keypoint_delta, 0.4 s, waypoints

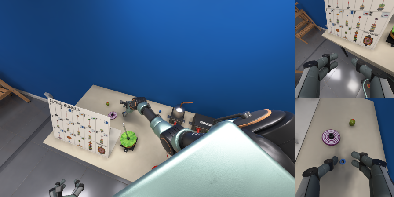R -173 780 501, -52 80 30, 22 -22 95, 32, tips 0 -25 146, 12 24 146, -12 24 147. L -342 653 38, -36 69 63, 93 27 24, 32, tips 0 25 146, 12 -24 147, -12 -24 147. Base. Head -30 52. Camera 1700, 0 79 62, 100 0 0

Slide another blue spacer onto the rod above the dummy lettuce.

R500533499501498510497502491t500504499i500497500m500496499 L499500501505502501497500498t500500500i500500500m500500500
